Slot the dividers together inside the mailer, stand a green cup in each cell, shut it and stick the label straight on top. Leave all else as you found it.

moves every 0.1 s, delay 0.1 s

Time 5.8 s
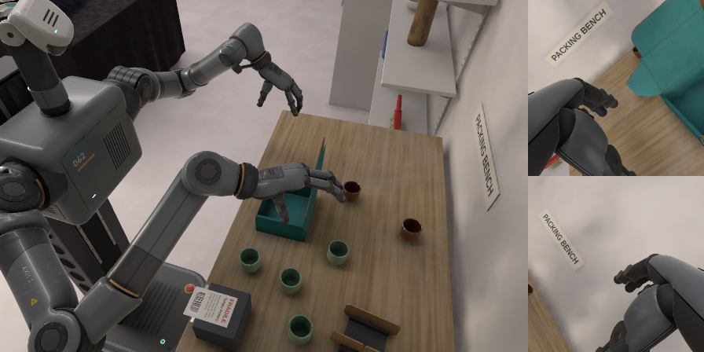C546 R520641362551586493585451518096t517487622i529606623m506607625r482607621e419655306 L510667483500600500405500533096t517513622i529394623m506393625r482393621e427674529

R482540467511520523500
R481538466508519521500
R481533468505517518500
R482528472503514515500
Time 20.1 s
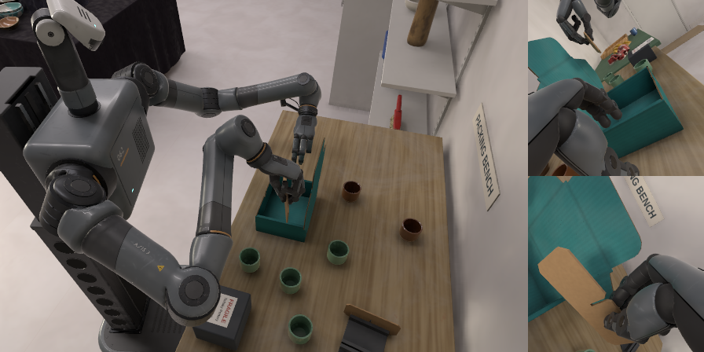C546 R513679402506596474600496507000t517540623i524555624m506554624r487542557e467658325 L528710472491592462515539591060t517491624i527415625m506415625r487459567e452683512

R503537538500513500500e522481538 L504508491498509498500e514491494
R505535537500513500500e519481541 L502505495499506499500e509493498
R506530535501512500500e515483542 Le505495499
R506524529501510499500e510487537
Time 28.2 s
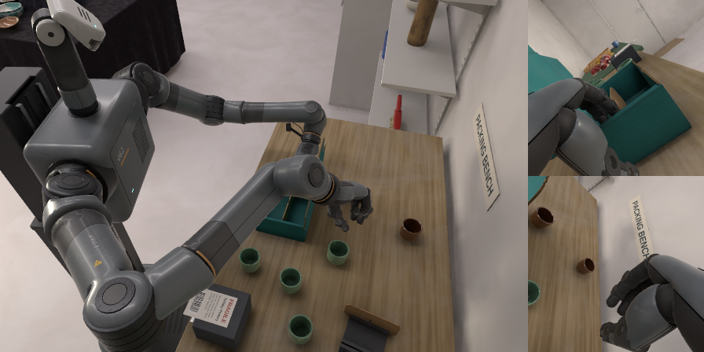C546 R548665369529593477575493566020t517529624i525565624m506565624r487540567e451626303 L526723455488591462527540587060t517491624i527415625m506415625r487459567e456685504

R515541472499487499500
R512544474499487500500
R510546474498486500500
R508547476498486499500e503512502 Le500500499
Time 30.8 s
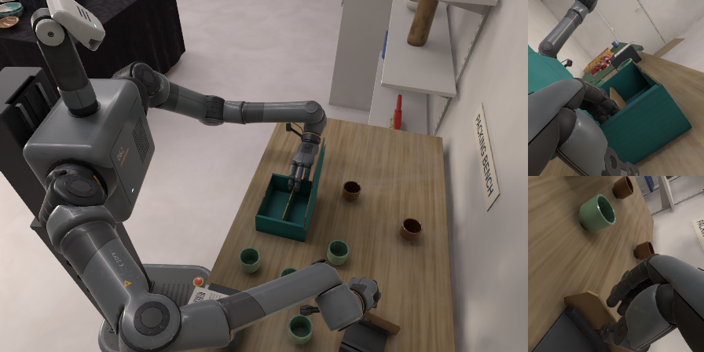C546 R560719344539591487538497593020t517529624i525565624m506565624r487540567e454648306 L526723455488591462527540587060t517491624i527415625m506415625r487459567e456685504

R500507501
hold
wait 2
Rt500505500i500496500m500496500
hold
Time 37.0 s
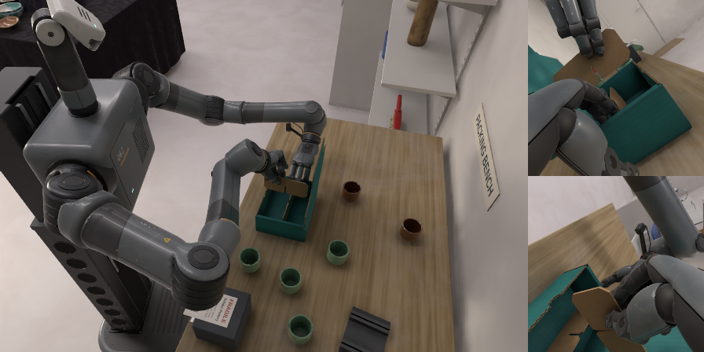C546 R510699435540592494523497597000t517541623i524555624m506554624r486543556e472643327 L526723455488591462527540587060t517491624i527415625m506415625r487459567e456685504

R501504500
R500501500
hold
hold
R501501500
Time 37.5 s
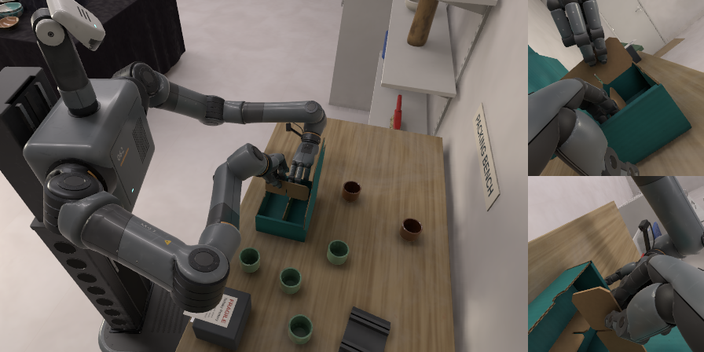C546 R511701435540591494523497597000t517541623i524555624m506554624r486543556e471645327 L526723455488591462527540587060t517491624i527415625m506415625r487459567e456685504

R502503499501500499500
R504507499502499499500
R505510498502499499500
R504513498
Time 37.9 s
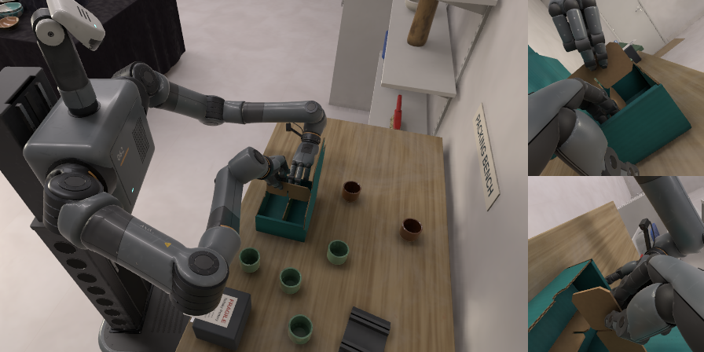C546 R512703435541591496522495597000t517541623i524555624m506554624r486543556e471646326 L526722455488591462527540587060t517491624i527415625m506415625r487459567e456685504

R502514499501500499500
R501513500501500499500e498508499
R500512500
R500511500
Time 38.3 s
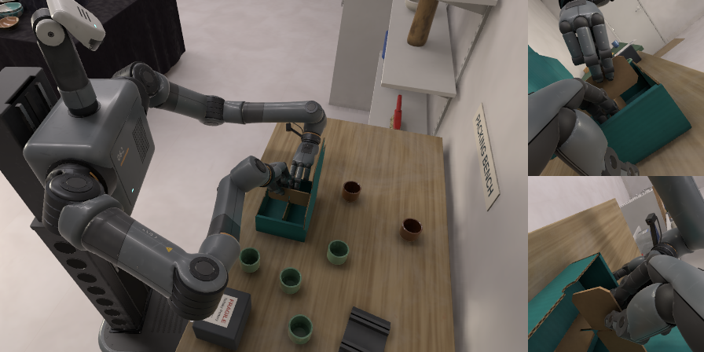C546 R513709434542591497522493597000t517541623i524555624m506554624r486543556e470650326 L526723455488591462527540587060t517491624i527415625m506415625r487459567e456685504

R500510500
R500511499500500501500
R500513499501500502500
R500513499501500503500
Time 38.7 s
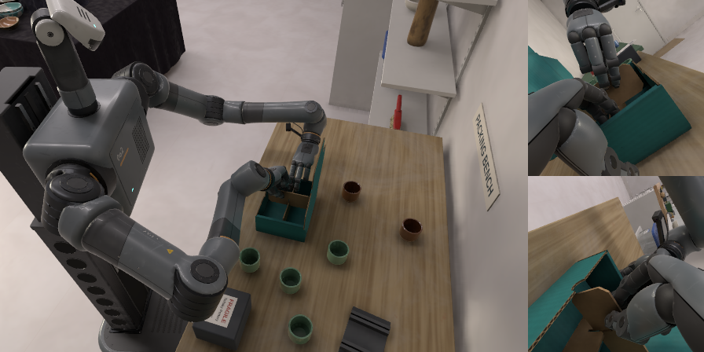C546 R513713434542591497522493597000t517541623i524555624m506554624r486543556e469653326 L526722455488591462527540587060t517491624i527415625m506415625r487459567e456685504

R501513499501500503500
R501513499501500503500
R500512500501500503500
R500512500500500503500
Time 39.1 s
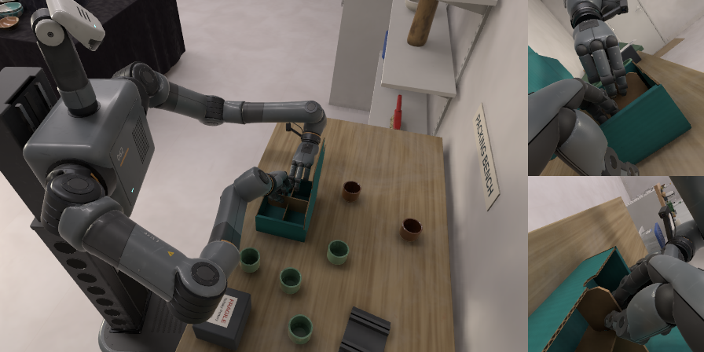C546 R513718434538592499522492597000t517541623i524555624m506553624r486543556e469656327 L526722455488591462527540587060t517491624i527415625m506415625r487459567e456685504

R501512500500500503500
R500510500501500503500
R500508499501500503500
R500506499
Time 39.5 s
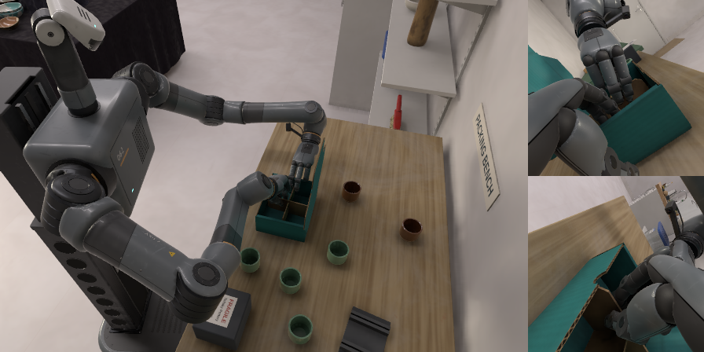C546 R513722434535594500522492597000t517541623i524555624m506553624r486543556e469657327 L526722455488591462527540587060t517491624i527415625m506415625r487459567e456685504

R500504499500500502500
hold
hold
R500500500500500500500
hold
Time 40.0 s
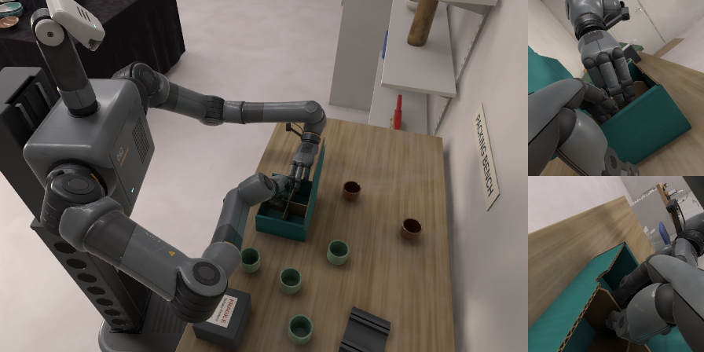C546 R513723434533594500522492597000t517541623i524555624m506553623r486543556e469657328 L526722455488591462527540587060t517491624i527415625m506415625r487459567e456685504

hold
hold
R500502500t506530485i499482492m500485492 L500497500
R500503499500501501500t503513495i499492497m500493497 L500493499
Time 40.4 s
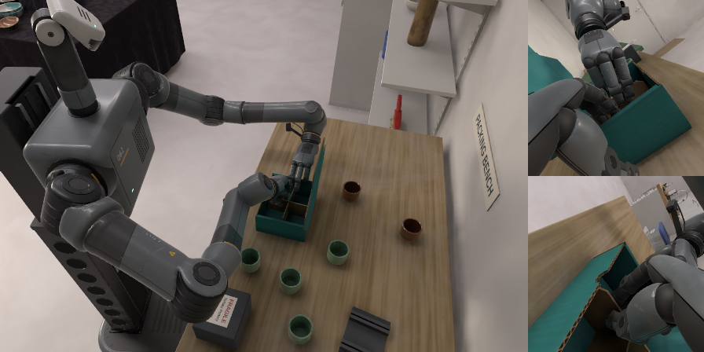C546 R513723434534594500522492597000t517541623i524555624m506553624r486543556e469657328 L526722455488591462527540587060t517491624i527415625m506415625r487459567e456685504

Rt500499500i500501500m500501500 L500487499
R500502499500500501500 L500482500
Rt500499500i500502500m500502500 L498478502
R500500500t500498500i500502500m500502500 L494474504
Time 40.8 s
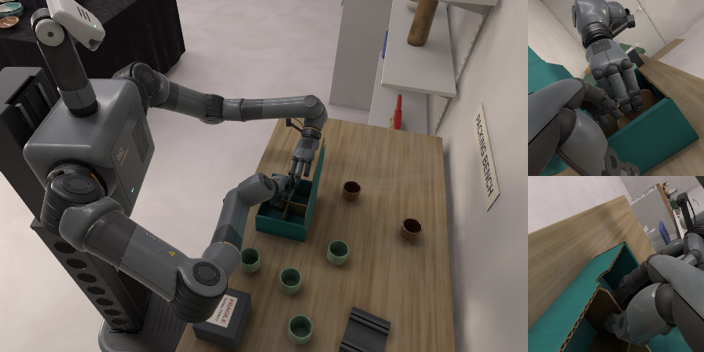C546 R513723434533594500522492597000t517539623i524557625m506555624r486543556e469657328 L526716455488592462527540587060t517491624i527415625m506415625r487459567e456685505

R500496500t500495500i500504500m500504500 L486470507
R500492500t500489500i501509500m500509500r500499504 L478469509
R500485500t500491500i501507500r500499505 L469470509499500500500
R500479499i500504500r500499505 L463473505
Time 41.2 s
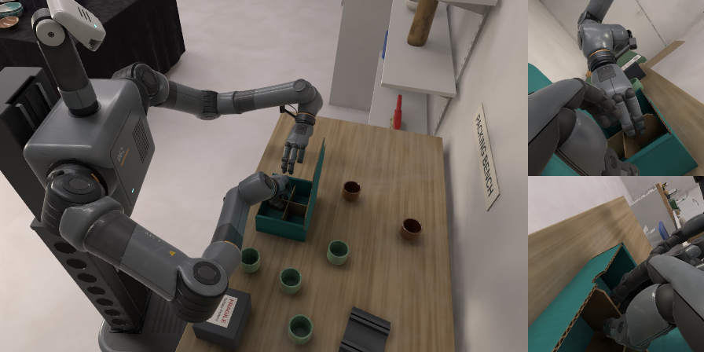C546 R513721434533595500522492597014t517532623i525563625m506562624r487542558e469656327 L519703459488592462527540588060t517491624i527415625m506415625r487459567e451684511

R498472496501502502500r500499505 L463479499
R495467492501504504500r500499505 L468486493
R492462485502507507500r500499504 L477493491
R489460479503509509500t500500501 L486497492
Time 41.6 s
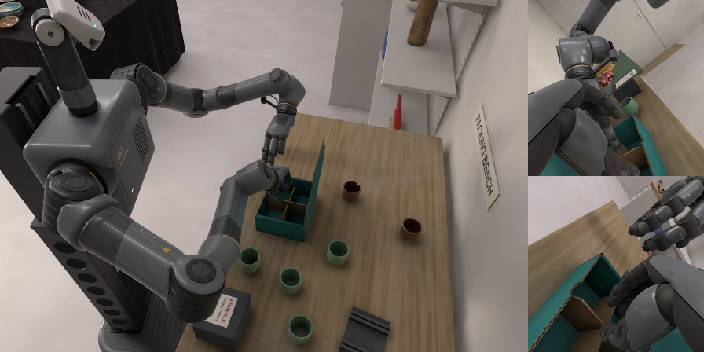C546 R511708432529596500527492596020t517529623i525565625m506565624r487541565e469649324 L504695458489592462528540588060t517491624i527415625m506415625r487459567e440687517

R488461473503511511500r500499501e486468476 L494499495
R488461469503512512500e481466473
R492462466504511512500e475467472
R496464463503510511500e472469474 Le501500502
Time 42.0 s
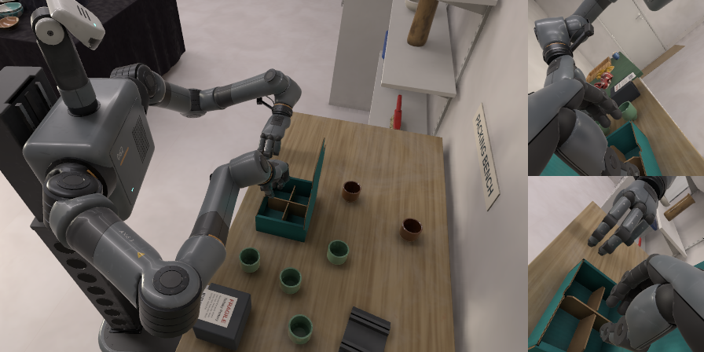C546 R506691420513599502543492590020t517529624i525565625m506565624r487540566e463636313 L501695456488592462527540587060t517491624i527415625m506415625r487459567e437687518

R502465461502508508500e471471478
R509468460501505505500
R515473460501502503500
R522477460
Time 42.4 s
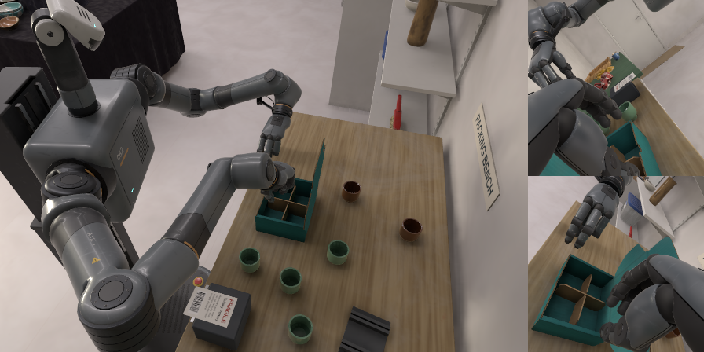C546 R507677403504600504553494585020t517529624i525565625m506565624r487540566e450624303 L501695456488592462528540587060t517491624i527415625m506415625r487459567e438687518

R529484461
R533492464
R536502469
R538511474
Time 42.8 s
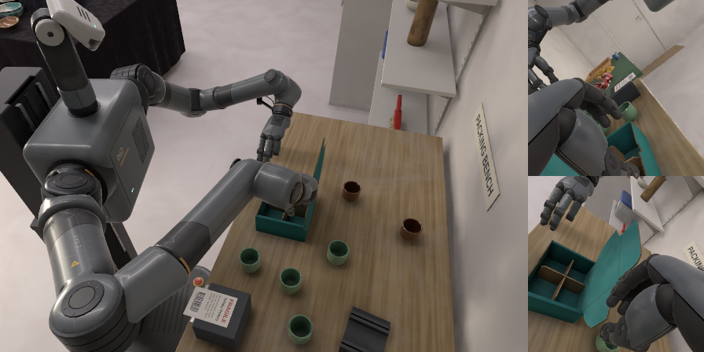C546 R520671386503600505553494585020t517529624i525565625m506565624r487540566e444621300 L501695456488592462528540587060t517491624i527415625m506415625r487459567e438687518

R538522481e517510509
R536532489
R532539496
R528545501
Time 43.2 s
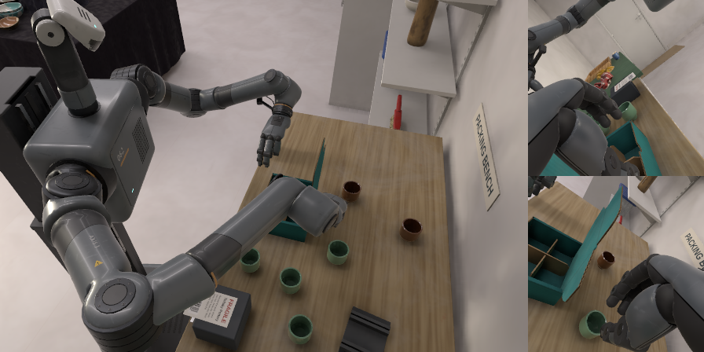C546 R536682379503600505553494585020t517529624i525565625m506565624r487540566e450626303 L501695456488592462528540587060t517491624i527415625m506415625r487459567e438687518

R526547504
R524546505
R522543505e517521518
R519536504e517517519
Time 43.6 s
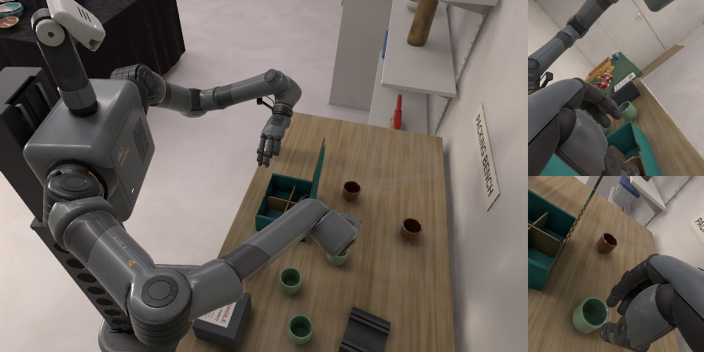C546 R547702381503600505553494585020t517529624i525565625m506565624r487540566e460637310 L501695456488592462528540587060t517491624i527415625m506415625r487459567e438687518

R514524502
R509514500
R504505499 L499500500
hold
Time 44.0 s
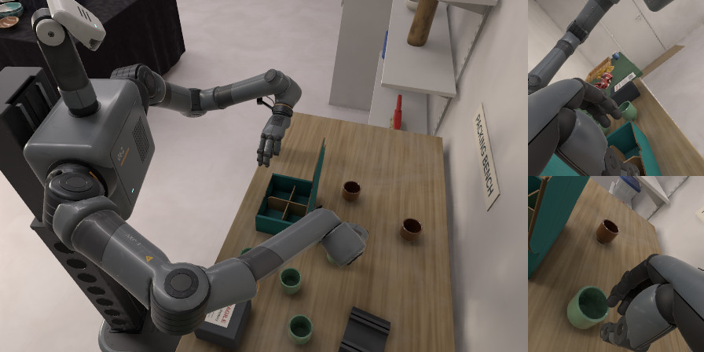C546 R553711381503600505553494585020t517529624i525565625m506565624r487540566e465642317 L501695456488592462528540587060t517491624i527415625m506415625r487459567e438687518

hold
hold
R498503503500500501500t500498500i500502500m500502501
R495507505
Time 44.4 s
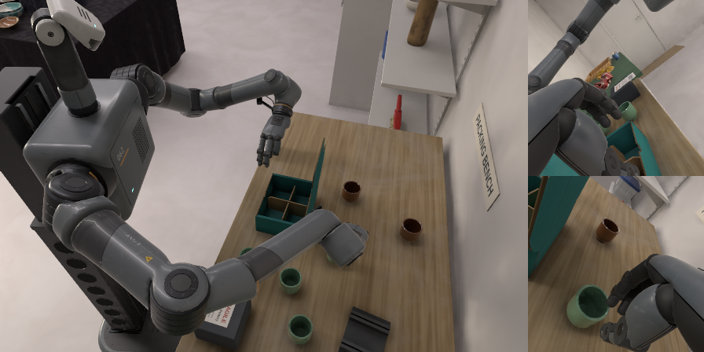C546 R553711381503600505553494585020t517529624i525565625m506565624r487540566e465643317 L501695456488592462528540587060t517491624i527415625m506415625r487459567e438687518

R492513507
R491517508
R493518507
R495517505
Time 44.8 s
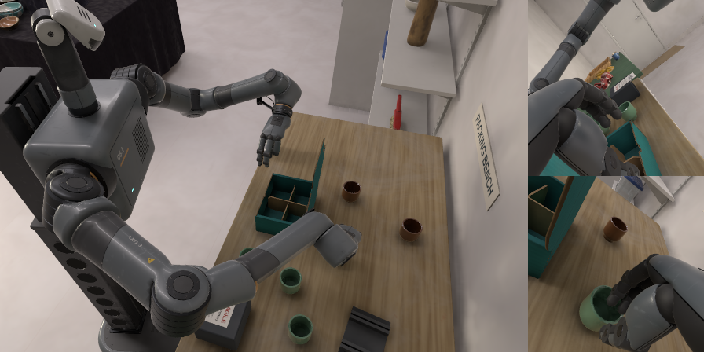C546 R550717384502600505553495585024t517527624i525567625m506567625r487540566e465645317 L501695456488592462528540587060t517491624i527415625m506415625r487459567e438687518

R498513502
R500508500
R500503500
hold
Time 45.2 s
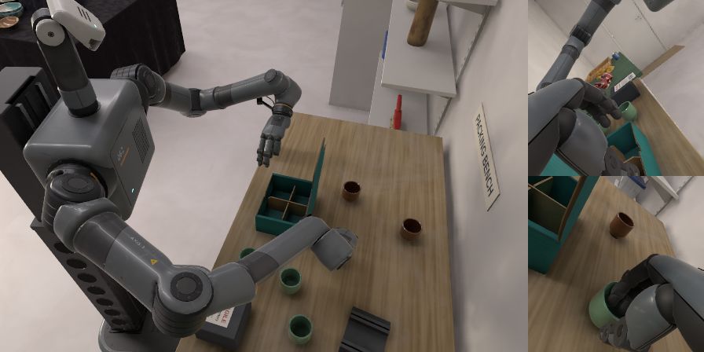C546 R549722385502600505553495585024t517527624i525567625m506567625r487540566e465647318 L501695456488592462528540587060t517491624i527415625m506415625r487459567e438687518

hold
Rt500507500i500495500m500494500
hold
Ri500495500m500494500
Rt500506500i500495500m500494500
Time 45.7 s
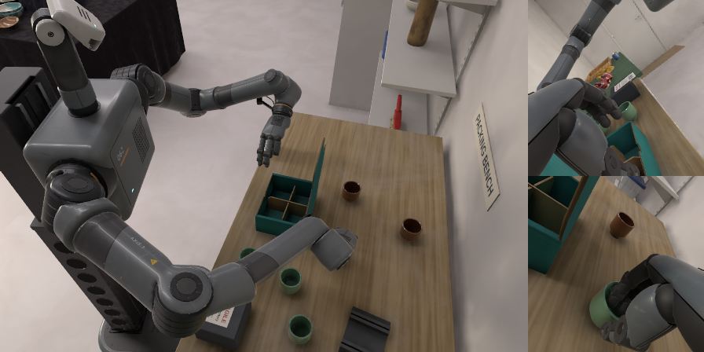C546 R549722385502600505553495585016t517531624i525564625m506563625r487540566e465648318 L501695456488592462528540587060t517491624i527415625m506415625r487459567e438687518

Rt500505500i500495500m500494500
Rt500506500i500495500m500494500
Rt500501499i499495500m500496499
Rt500503499i500499500m500498499
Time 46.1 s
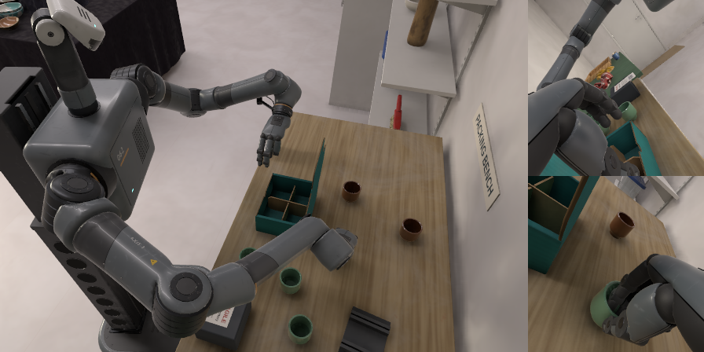C546 R549722385503600505553495585005t517536624i524558625m506557626r487540566e465648318 L501695456488592462528540587060t517491624i527415625m506415625r487459567e438687518

Rt501510497i500496499m500495498r500500499
Rt502517494i500494497m500493496r500500497
Rt502521492i499491496m500491495
Rr500500497
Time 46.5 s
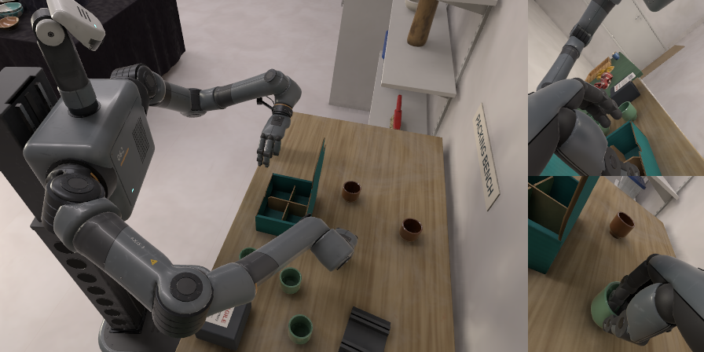C546 R549722385502600505553495585003t517537624i524557625m506555625r487540565e465648318 L501695456488592462528540587060t517491624i527415625m506415625r487459567e438687518

Rm500491496r500500497
Rr500500497
Rr500500497
hold
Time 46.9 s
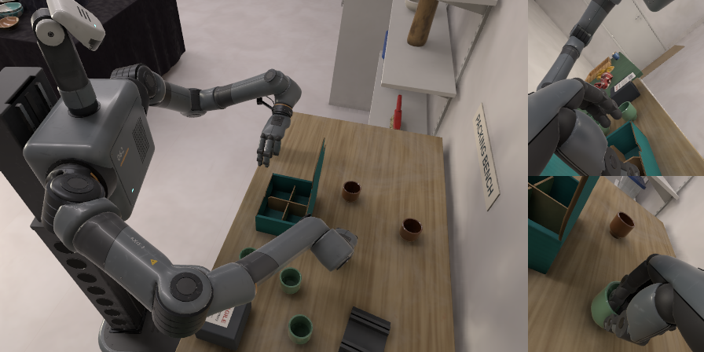C546 R549722385502600505553495585001t516538623i524557624m506556625r487540561e465648318 L501695456488592462528540587060t517491624i527415625m506415625r487459567e438687518

Rt503518493r500501497
R500499500 L500498503
R500496500 L500494508
R499490499r500501499 L500488517
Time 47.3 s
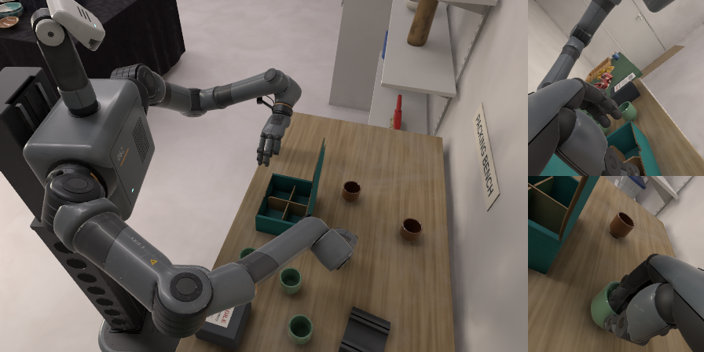C546 R549722385502600505553495585001t517538623i524557624m506556625r487541558e465647318 L501694457488592462528540587060t517491624i527415625m506415625r487459567e438687519

R496482496 L500480527e499481518
R493472492 L501475533e499470526
R489463489e489477484 L501474534e499469524
R487456486 L501477529e500478515
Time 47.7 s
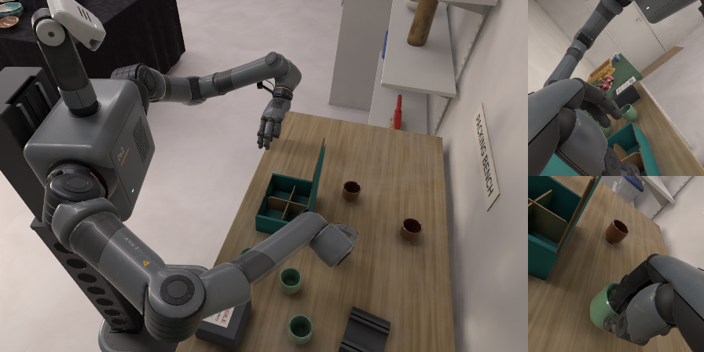C546 R547713383503600505553495585001t517539623i524557624m506556625r487542557e463644314 L502686469488592462528540587060t517491624i527415625m506415625r487459567e437680525

R487453484 L501485519e501488507
R487452484 L501492510
R486451485
R484451487500500501500
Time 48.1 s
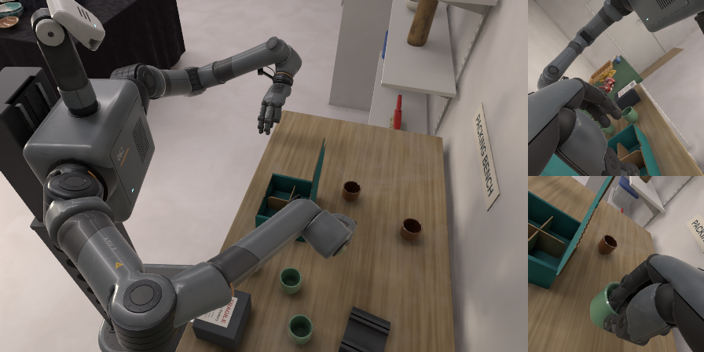C546 R540690375503600505553494585001t517539623i524557624m506556625r487542557e453631305 L502680476488592462528540587060t517491624i527415625m506415625r487459567e437673530

R481452490
R477454495
R472458501e480480491
R468464508e479480492
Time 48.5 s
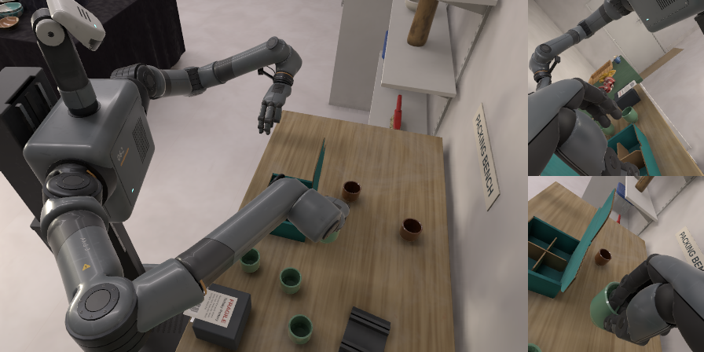C546 R532672373503600504553495585001t517539623i524557624m506556625r487542557e447625301 L502680476488592462528540587060t517491624i527415625m506415625r487459567e437673530

R465472516
R464483524
R466494531
R470505537500501500500
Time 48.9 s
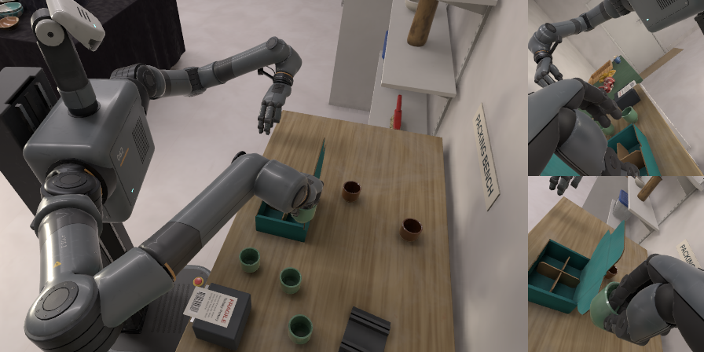C546 R516662381503600504553495585001t517539623i524557624m506556625r487542557e439618298 L502680476488592462528540587060t517491624i527415625m506415625r487459567e437673530

R476514541500503500500
R482521543501504500500
R487525545501506499500e527510513
R493528544501507499500e532514518
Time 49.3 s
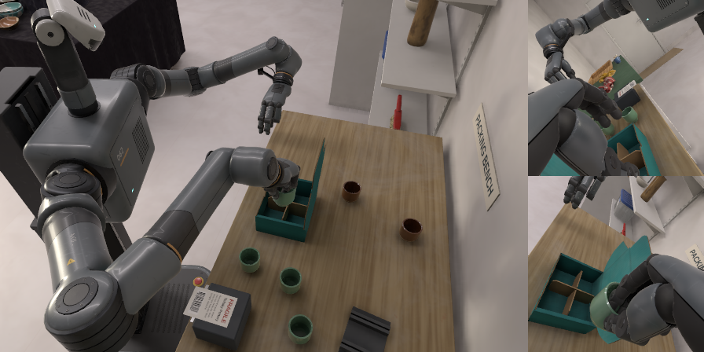C546 R507669399503600504557495582001t517539623i524557624m506556625r487542557e443619300 L502680476488592462528540587060t517491624i527415625m506415625r487459567e437673530

R498529544502508499500
R502531543502509499500
R504531542501509498500
R505532541501509498500
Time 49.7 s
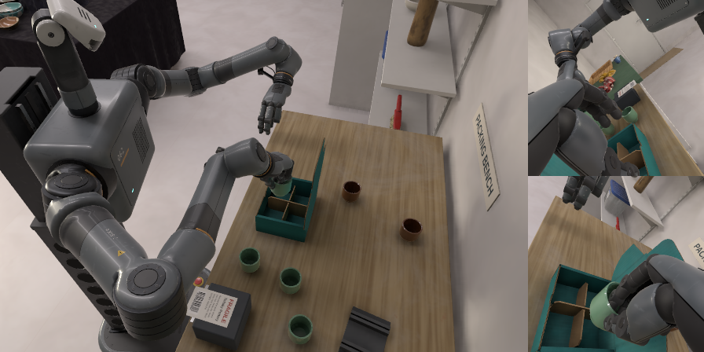C546 R506682418504600505567493574001t517539623i524557624m506556625r487542557e458627309 L502680476488592462528540587060t517491624i527415625m506415625r487459567e437673530

R505532542502509499500
R504530540501509499500t502517494m500490495r500501499e524529538
R503527535501508498500e518524535
R501521527501506498500
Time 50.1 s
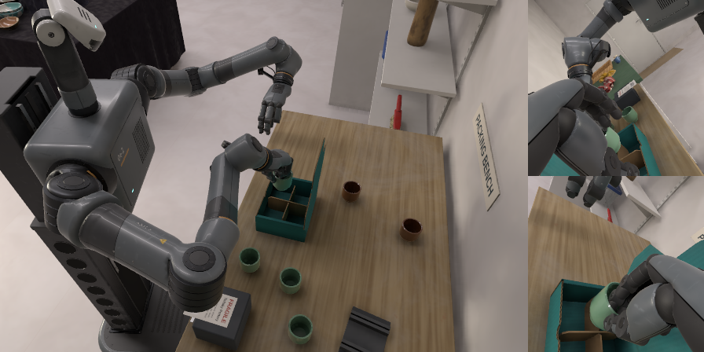C546 R508695436506600506575492565001t517539623i524557624m506556625r486542557e471641325 L502680476488592462528540587060t517491624i527415625m506415625r487459567e437673530

R500514517501504499500
R500507508
R500503503
hold
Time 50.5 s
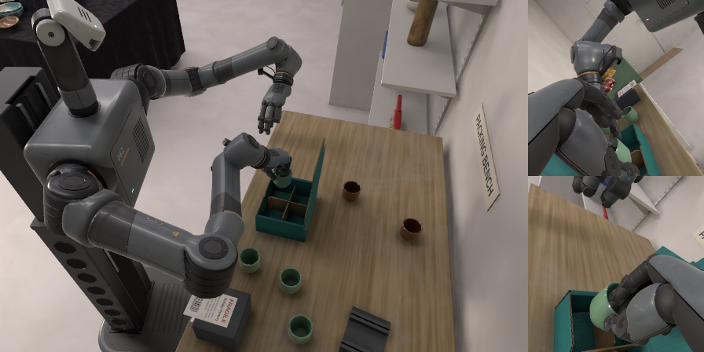C546 R508701442508600506578490561001t517539623i524557624m506556625r486543556e474647334 L502680476488592462528540587060t517491624i527415625m506415625r487459567e437673530

hold
hold
R500501499500500499500
R499504499500500498500
R498509499500500497500
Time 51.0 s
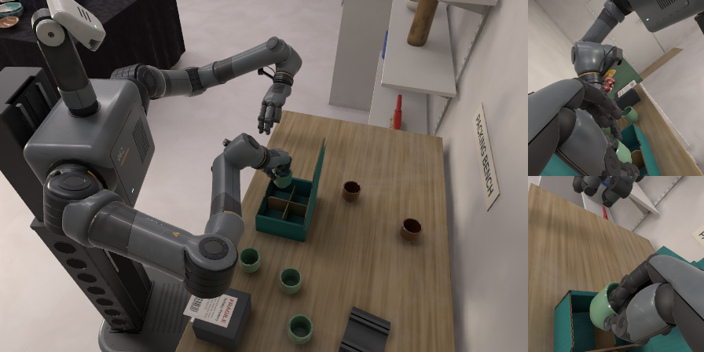C546 R508701442508599506578490561001t517539623i524557624m506556625r486543556e474647334 L502680476488592462528540587060t517491624i527415625m506415625r487459567e437673530

R497514500500500497500
R498519500500500497500
R498522500
R499524500501500499500
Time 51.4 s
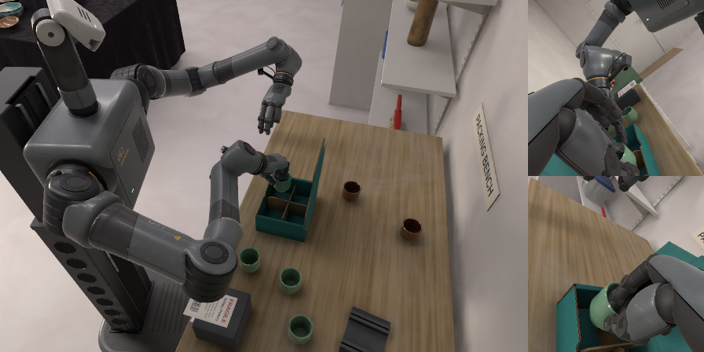C546 R508707442512599506578487561001t517539623i524557624m506556625r486543556e473652334 L502680476488592462528540587060t517491624i527415625m506415625r487459567e437673530

R499525499e497512502
R499522499e497510501
R500518500
R500513500
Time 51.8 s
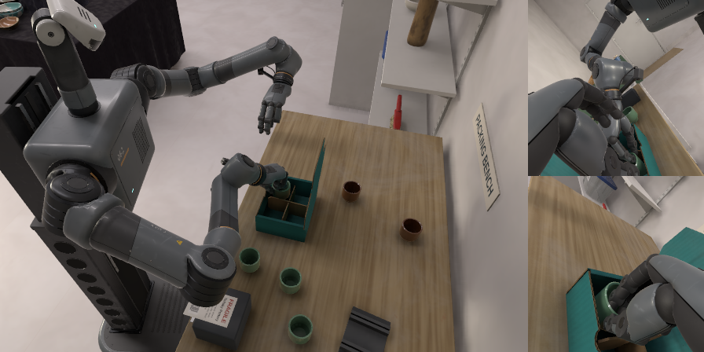C546 R508717442513599507578486561001t517539623i524557624m506556625r486543556e472658335 L502680476488592462528540587060t517491624i527415625m506415625r487459567e437673530

R500509500
R500505500
hold
R499501500
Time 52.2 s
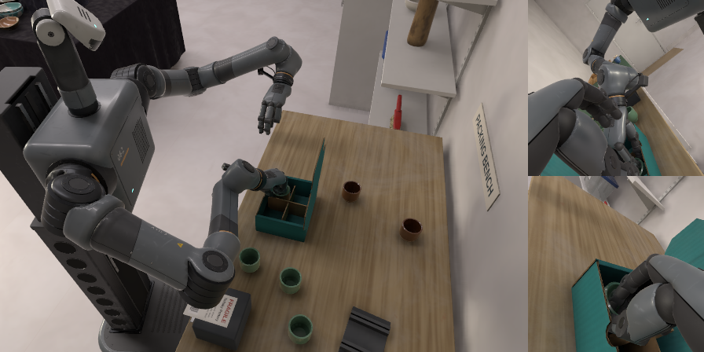C546 R508722442513599507578486561001t517539623i524557624m506556625r486543556e471661335 L502680476488592462528540587060t517491624i527415625m506415625r487459567e437673530

hold
R500500499
hold
R500500500t502513496i499492497m500492496
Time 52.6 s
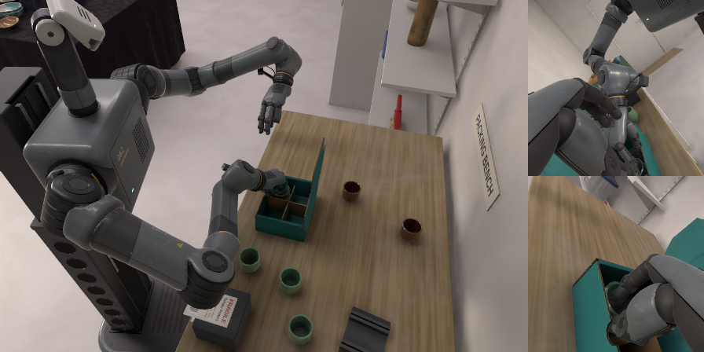C546 R508722442513599507578485561001t517539623i524557624m506556625r486543556e471661335 L502680476488592462528540587060t517491624i527415625m506415625r487459567e437673530

Rt501504499i500497499m500497499
Rt500499500i500501500m500501500
Rt500499500i500502500
Rt500499500i500502500m500502500
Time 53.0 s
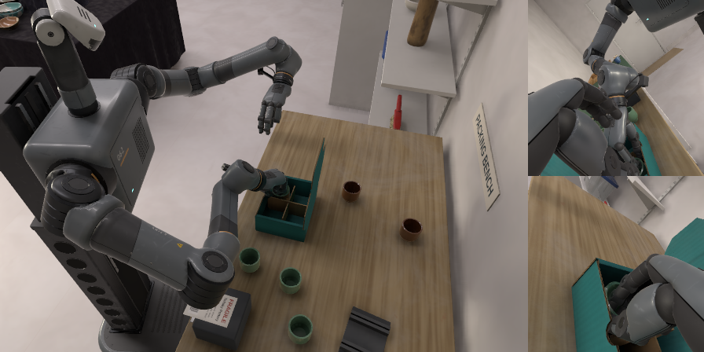C546 R508722442513599507578485561003t517537624i524558625m506556625r486543556e471661335 L502680476488592462528540587060t517491624i527415625m506415625r487459567e437673530

Rt500498500i500502500m500502500
Rt500497500i500504500m500504500
Rt500497500
hold
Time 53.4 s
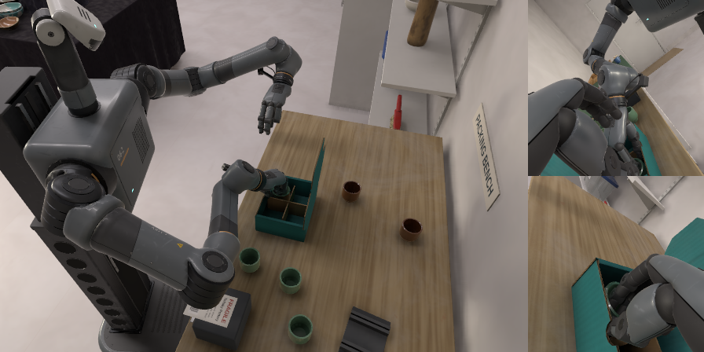C546 R508722442513599507578485561008t516535624i525561625m506559625r486543556e471661335 L502680476488592462528540587060t517491624i527415625m506415625r487459567e437673530

Ri500499500
Ri500498500
hold
hold
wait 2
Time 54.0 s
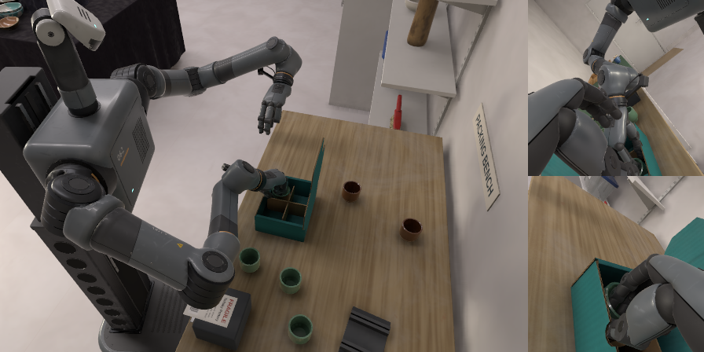C546 R508722442513599507578485561012t516533624i525561625m506561625r486543556e471661335 L502680476488592462528540587060t517491624i527415625m506415625r487459567e437673530

R500499500
R500497500
R500492500r500499502
R500487500m500500499r500498506
R499481500r500498508
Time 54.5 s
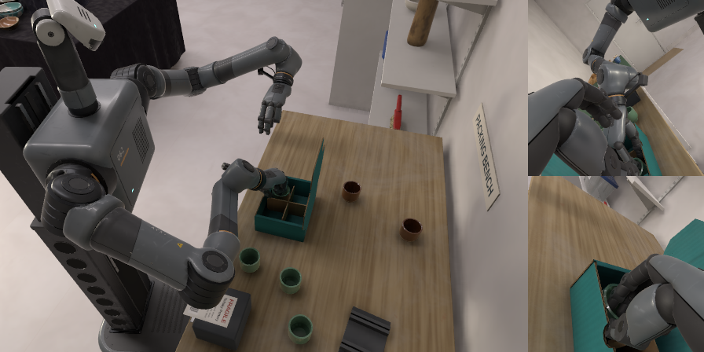C546 R508720442513599507578485561012t516533624i525561625m506561625r486543557e471660335 L502680476488592462528540587060t517491624i527415625m506415625r487459567e437673530

R497475500r500498506
R491473500r500500505e504484498
R482474501r500500503e504484499
R471480501
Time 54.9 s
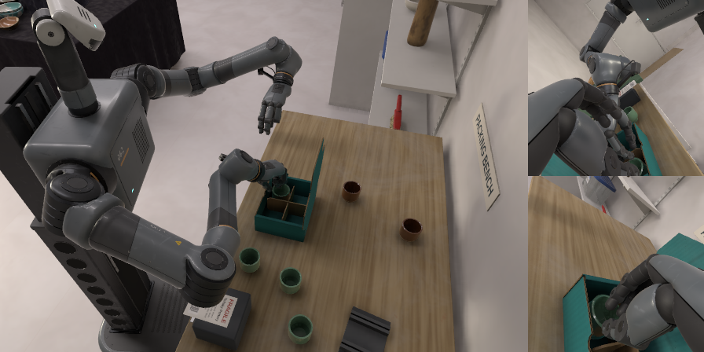C546 R506711442513599507578485561012t516533624i525561625m506561624r487540565e473655334 L502680476488592462528540587060t517491624i527415625m506415625r487459567e437673530

R462488501
R460497502
R463503502e500508506
R473506501
